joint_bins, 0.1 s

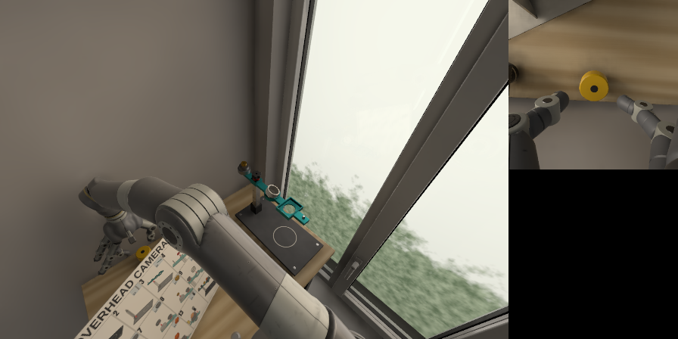R joints -56 57 11 58 -33 78 -90, 402 628 109, 0 -1 -100, -71 71 -1, 65, tips 0 -45 175, 30 123 159, 0 43 178, -30 124 157. Torso joints 732. Base. Camera 25 164 830, 76 5 -65, 7 -100 0

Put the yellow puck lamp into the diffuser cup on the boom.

128 128 128 128 128 127 129 111 128 128 128 128 128 128 128 128 128 128 128 128 128 128 128 128
